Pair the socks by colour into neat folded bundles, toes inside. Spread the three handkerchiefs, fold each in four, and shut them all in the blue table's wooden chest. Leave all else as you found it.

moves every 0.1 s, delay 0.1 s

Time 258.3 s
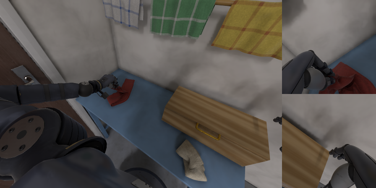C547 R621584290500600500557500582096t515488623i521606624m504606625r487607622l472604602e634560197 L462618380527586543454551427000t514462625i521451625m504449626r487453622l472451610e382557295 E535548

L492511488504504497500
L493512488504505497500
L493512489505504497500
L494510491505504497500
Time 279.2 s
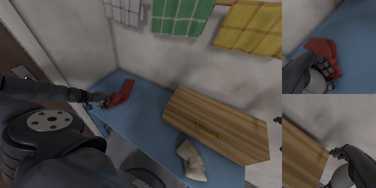C547 R621584290500600500557500582096t515488623i521606624m504606625r487607622l472604602e634560197 L445638356505600505431507428014t515468624i521439625m504440625r487441621l472439609e384535299 E535548

Lt500497500i500505500m500505500r500505500l500505500
Lt499497500i500505500m500505500r500506500l500505500
Lt499496500i500505500m500505500r500506500l500506500
Lt500496500i500505500m500505500r500505500l500506500
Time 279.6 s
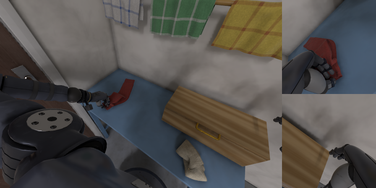C547 R621584290500600500557500582096t515488623i521606624m504606625r487607622l472604602e634560197 L445638356505600505431507428004t515465624i521445625m504446625r487448622l472446610e384535299 E535548

L500501500t500496500i500505500m500505500r500504500
Lt500496500i500505499m500505500
Lt500495500i500506498
L500501500t500494500
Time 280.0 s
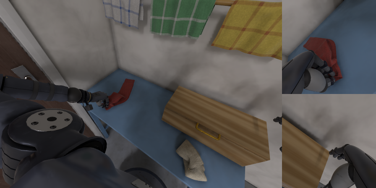C547 R621584290500600500557500582096t515488623i521606624m504606625r487607622l472604602e634560197 L445638356505600505431507428000t515462625i521449626m504452626r487453622l472451609e384536299 E535548

Lt501493499
L500501500t501492499
Lt501493498i499500500m500502499
L500501500t502487495i499504498m501504498
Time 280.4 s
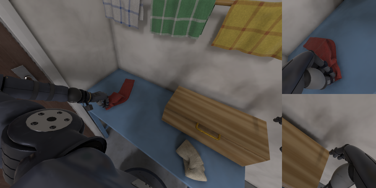C547 R621584290500600500557500582096t515488623i521606624m504606625r487607622l472604602e634560197 L445638356505600505431507428000t514460625i522451625m504453626r487453622l472451609e384536299 E535548

Lt503480492i498509497m501505497
Lt503479491i499511496m501506497
L500501500
Li499512495
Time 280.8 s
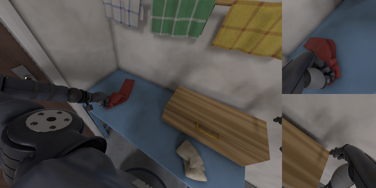C547 R621584290500600500557500582096t515488623i521606624m504606625r487607622l472604602e634560197 L445638356505600505431507428000t515455624i523450626m504454625r487453622l472451609e384536299 E535548

Lt503481492
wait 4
L500492500
L500483501500500501500
L501475502499500502500
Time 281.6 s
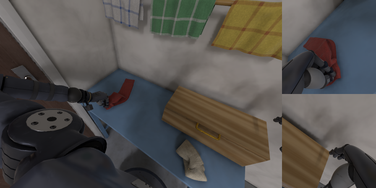C547 R621584290500600500557500582096t515488623i521606624m504606625r487607622l472604602e634560197 L445636356505600505431507428000t515455624i523450626m504454625r487453622l472451609e385532299 E535548

L502469503498500502500
L503468505497500503500
L504470507497500503500
L508473509496499503500t500502501i498500500m500496500r500496500l500496500
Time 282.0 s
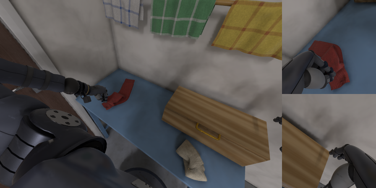C547 R621584290500600500557500582096t515488623i521606624m504606625r487607622l472604602e634560197 L446623358500600501431501428000t515455624i523450626m504454625r487453622l472451609e394512304 E535548

L511475513496498504500
L514477518495497505500t501500500i498501499
L517479521495496504500t500497499i499504499m500499500
L517484518495497504500t500498499i499503499
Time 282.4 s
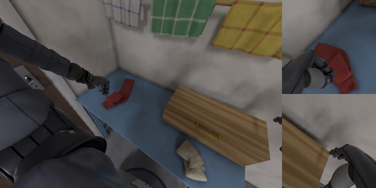C547 R621584290500600500557500582096t515488623i521606624m504606625r487607622l472604602e634560197 L451612364494600494433492426000t515457625i521448626m504450625r487449622l472447609e418493315 E535548

L513490513496497503500t501497499
L506495507
Lt501497499
L498500500
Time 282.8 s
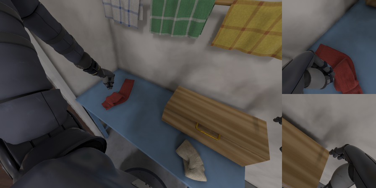C547 R621585290500600500557500582096t515488623i521606624m504606625r487607622l472604602e634560197 L455608369491599489436486424000t515457625i521448626m504450625r487449622l472447609e432488320 E535548

Li500503499
hold
hold
hold
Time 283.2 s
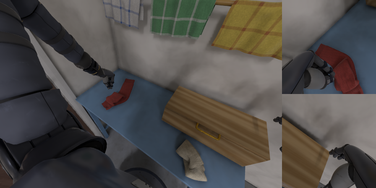C547 R621584290500600500557500582096t515488623i521606624m504606625r487607622l472604602e634560197 L455608369491599490436486424000t515457624i521448626m504450625r487449622l472447609e432488320 E535548

L499500500t500498499i500502499
hold
Lt500497499
Li500503499
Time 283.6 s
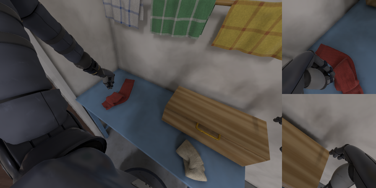C547 R621584290500600500557500582096t515488623i521606624m504606625r487607622l472604602e634560197 L455608369491599490436486424000t515457624i522448626m504450625r487449622l472447609e432488320 E535548

Lt500496499
hold
Lt500497499
hold
hold
hold
hold
hold
Li499502499
hold
hold
Li500503499
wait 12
Lt500498498
hold
hold
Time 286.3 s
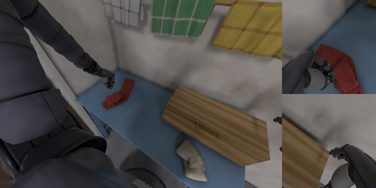C547 R621584290500600500557500582096t515488623i521606624m504606625r487607622l472604602e634560197 L455608369491599490436486424000t515457623i522448626m504450625r487449622l472447609e432488320 E535548

L499500499500497500500i500501500r500499500l500499500
L497501498501494500500t500506501i501493501m500492501r499491501l499492501
L496502497501490499500t500521502i500480502m500478502r499479501l498481501
L495503496501487499500t500529501i501475501m500474502r500477500l499478501
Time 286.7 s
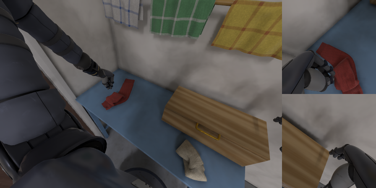C547 R621584290500600500557500582096t515488623i521606624m504606625r487607622l472604602e634560197 L454608368493599490444487418008t514464624i523441627m504442626r487440623l471439611e424490317 E535548

L494503496501486499500t500524500i499477499m500484499r501479499l501479499
L495504496501486499500t500513499i499488498m500488498l502489499
L496504496501486500500l502494499
L497504496501486500500t500501500
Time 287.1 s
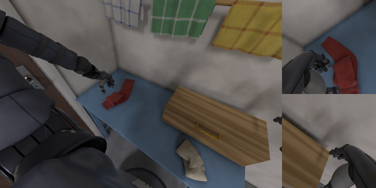C547 R621584290500600500557500582096t515488623i521606624m504606625r487607622l472604602e634560197 L452610367496599490462489408052t514487624i522419626m504421625r488419622l472419610e405502310 E535548

L497504496501487500500l500498499
L496505496501487500500t501499500i499501500
L495505496501486500500
L496505496502486500500
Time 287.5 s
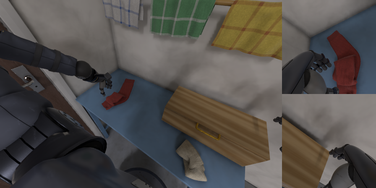C547 R621584290500600500557500582096t515488623i521606624m504606625r487607622l472604602e634560197 L450612365498600491483491402052t515487624i521420626m504419625r488419622l472417609e398510308 E535548

L496506496502487500500
L496506496501487500500
L496506496501487500500
L496506496501487500500
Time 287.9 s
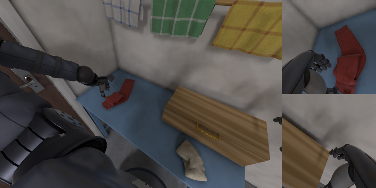C547 R621584290500600500557500582096t515488623i521606624m504606625r487607622l472604602e634560197 L449615363500600494503494400052t515487624i521420626m504419625r488419622l472417609e395515308 E535548

L496507496501487500500
L496507495501487500500
L496506495501486501500
L496506494501484501500
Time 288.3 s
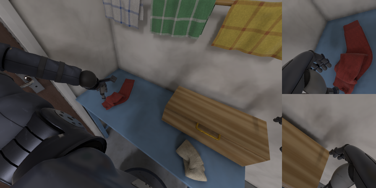C547 R621584290500600500557500582096t515488623i521606624m504606625r487607622l472604602e634560197 L447618361501600496524496403052t515487624i521420626m504419625r488419622l472417609e393521310 E535548

L496507494501483501500
L496508494502483501500
L496508494502483501500
L496509495501484501500
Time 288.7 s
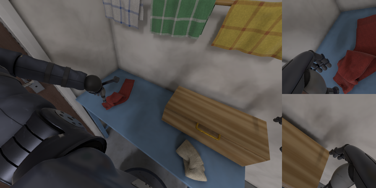C547 R621584290500600500557500582096t515488623i521606624m504606625r487607622l472604602e634560197 L445621359501600498546498411052t515487624i521420626m504419625r488419622l472417609e393527313 E535548

L496511496501487501500
L497513497501490501500
L499516498500494500500
L500519498500498500500
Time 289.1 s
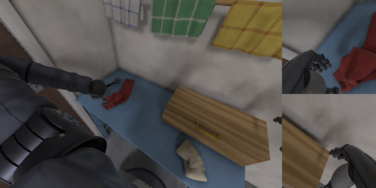C547 R621584290500600500557500582096t515488623i521606624m504606625r487607622l472604602e634560197 L444627357500600500562500422052t515487624i521420626m504419625r488419622l472417609e393538317 E535548

L499519499
L500517500
L500510500500500500500
hold
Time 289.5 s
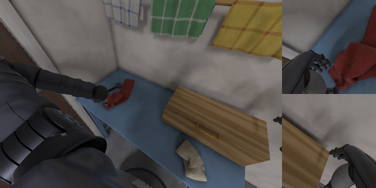C547 R621584290500600500557500582096t515488623i521606624m504606625r487607622l472604602e634560197 L444634357500600500562500422052t515487624i521420626m504419625r488419622l472417609e393543319 E535548

hold
hold
L501503501
L501507502
L500508502500499500500
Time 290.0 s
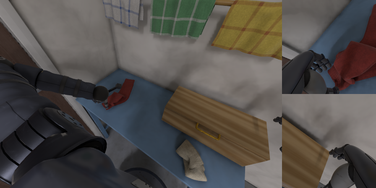C547 R621584290500600500557500582096t515488623i521606624m504606625r487607622l472604602e634560197 L444635358500600500562500422052t515487624i521420626m504419625r488419622l472417609e394545319 E535548

L500506501
hold
L501501500
hold
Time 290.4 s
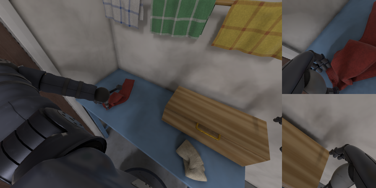C547 R621584290500600500557500582096t515488623i521606624m504606625r487607622l472604602e634560197 L444637358500600500563500422052t515487624i521420626m504419625r488419622l472417609e394547320 E535548

hold
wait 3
L500501500
L500502500
L499502500
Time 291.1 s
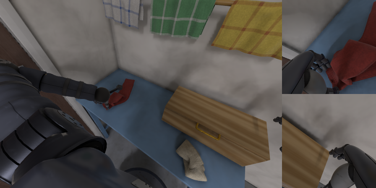C547 R621584290500600500557500582096t515488623i521606624m504606625r487607622l472604602e634560197 L444637358500600500563500422052t515487624i521420626m504419625r488419622l472417609e394547320 E535548

L499502500
hold
hold
hold
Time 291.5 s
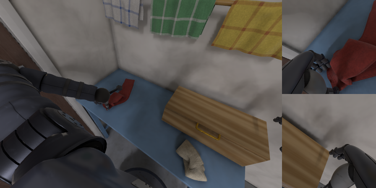C547 R621584290500600500557500582096t515488623i521606624m504606625r487607622l472604602e634560197 L444638358500600500563500422052t515487624i521420626m504419625r488419622l472417609e394548320 E535548

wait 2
L501501500t500495500i500505500m500505500r500505500l500506500
hold
L500501500i500505500m500505500r500505500l500506500
Lt500496500i500506500m500505500r500505500l500506500
L500502500i500506500m500505500r500506500l500506500
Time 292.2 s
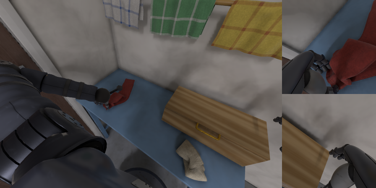C547 R621584290500600500557500582096t515488623i521606624m504606625r487607622l472604602e634560197 L444638358500600500563500422042t515482624i521425626m504425625r488424622l472424609e394548320 E535548

L500503500t500496500i500506500m500505500r500506500l500506500
L500503499t500496500i500506500m500505500r500506500l500505500
Lt500496500i500506500m500505500r500506500l500505500
Lt500496500i500506500m500505500r500506500l500505500
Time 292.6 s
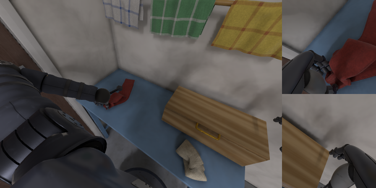C547 R621584290500600500557500582096t515488623i521606624m504606625r487607622l472604602e634560198 L444639358500600500563500422032t515479624i521432626m504431625r488432622l472431609e394548320 E535548

Lt500495500i500507499m500505500r500506500l500505500
Lt500495500i500507499m500505500r500506500l500505500
Lt500495500i500506500m500505500r500506500l500505500
Lt500494500i500504500m500505500r500506500l500505500
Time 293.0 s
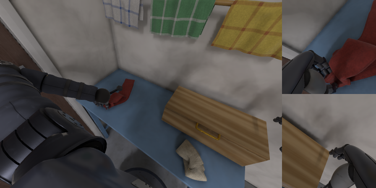C547 R621584290500600500557500582096t515488623i521606624m504606625r487607622l472604602e634560198 L444639358500600500563500422022t515476624i521440625m504438625r488439622l472437609e394548320 E535548

Lt500494500i500504500m500505500r500506500l501505500
Lt500493500i500505500m500505500r500506499l501505500
Lt500493500i500505500m500505500r500506499l500505500
Lt501492500i500505500m500505500r500506500l500505500
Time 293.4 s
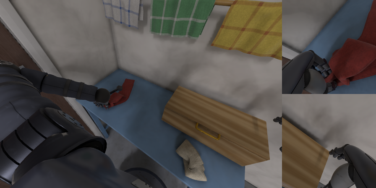C547 R621584290500600500557500582096t515488623i521606624m504606625r487607622l472604602e634560198 L444639358500600500563500422012t514472625i521445626m504444625r488447622l473444609e394548320 E535548

L498503501t501492499i500506499m500505500r500505500l500505500
Lt501492499i500506499m500505500l500505500
Lt501492500m500505500
Lt501494498i500502499m500501499
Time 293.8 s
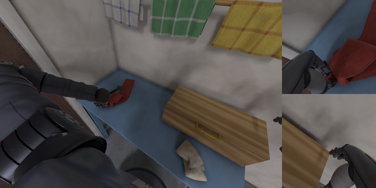C547 R621584290500600500557500582096t515488623i521606624m504606625r487607622l472604602e634560198 L444639358500600500563500422002t515467625i521450626m504449626r487453621l472450609e394548320 E535548

L499503500t502485496i499507498m500504498
Lt502477492i499512495m501507497
Lt503475491i498514494m501508497
hold
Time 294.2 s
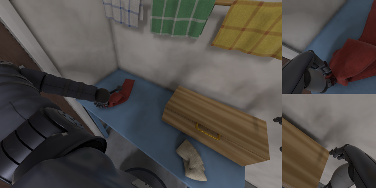C547 R621584290500600500557500582096t515488623i521606624m504606625r487607622l472604602e634560198 L444639358500600500563500422000t515464625i522450626m504450626r488453621l472451609e394548320 E535548

hold
hold
hold
hold
L500493500
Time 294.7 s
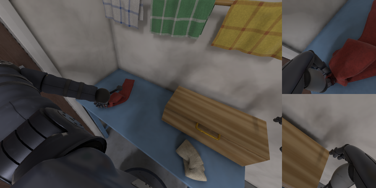C547 R621584290500600500557500582096t515488623i521606624m504606625r487607622l472604602e634560198 L444639358500600500563500422000t514464625i517449626m504451626r488453621l472451609e394548320 E535548

L501485501
L502476502
L503471501
L503469502
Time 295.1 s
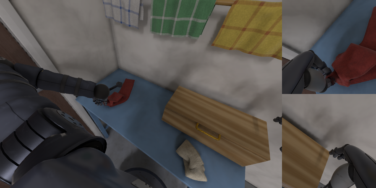C547 R621584290500600500557500582096t515488623i521606624m504606625r487607622l472604602e634560197 L445629359500600500563500422000t514464625i517449626m504451626r488453621l472451609e393542319 E535548

L504471505
L508473509499501500500
L511476512498501499500
L511481512498500498500
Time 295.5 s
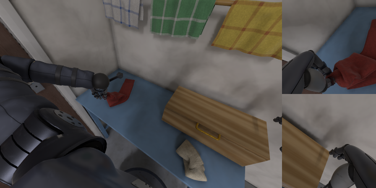C547 R621584290500600500557500582096t515488623i521606624m504606625r487607622l472604602e634560197 L448617362501600499562499422000t514464625i517449626m504451626r488453621l472451609e393539317 E535548

L509487510498500499500
L505493506
hold
hold
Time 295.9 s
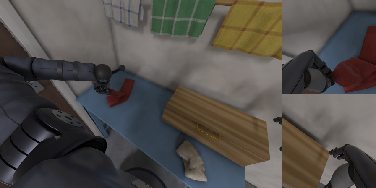C547 R621584290500600500557500582096t515488623i521606624m504606625r487607622l472604602e634560197 L451613365501600497562497422000t514464625i517449626m504451626r488453621l472451609e393542318 E535548

hold
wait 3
L503495503499500500500
L506489507498500500500
L509485511497500501500
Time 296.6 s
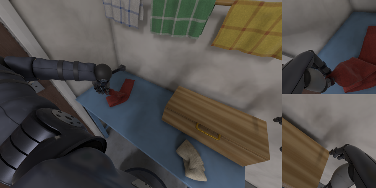C547 R621584290500600500557500582096t515488623i521606624m504606625r487607622l472604602e634560197 L452611366501600496562496422000t514464625i517449626m504451626r488453621l472451609e394544319 E535548

L512482514496500502500
L513484516496500502500
L513487517495500502500
L513491518494500503500
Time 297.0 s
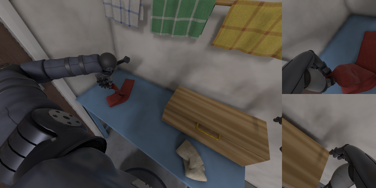C547 R621584290500600500557500582096t515488623i521606624m504606625r487607622l472604602e634560197 L457604372499599490562493422000t514464625i517449626m504451626r488453621l472451609e400560326 E535548

L514495519494500503500e525520520
L514497519494499503500e524500521
L513496520495499504500e523489521
L513497521495499504500e523486520
